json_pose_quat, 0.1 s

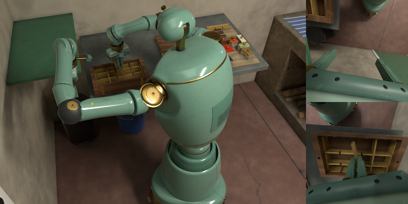R 485 39 128, -1 -1 -100, 32 95 -1, 5. L 454 349 228, 0 0 -100, -76 65 0, 110. Base. Camera -445 867 1124, 45 -53 -72, -77 -63 -2
{"right": {"position": [0.485, 0.039, 0.128], "rotation": [0.002, -0.165, -0.986, 0.005], "gripper": 0.005}, "left": {"position": [0.454, 0.349, 0.228], "rotation": [0.000, 0.421, -0.907, -0.002], "gripper": 0.110}, "base": [0.000, 0.000, 0.000]}

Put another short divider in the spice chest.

{"right": {"position": [0.490, 0.049, 0.119], "rotation": [0.000, -0.164, -0.986, 0.000], "gripper": 0.000}, "left": {"position": [0.455, 0.348, 0.228]}}
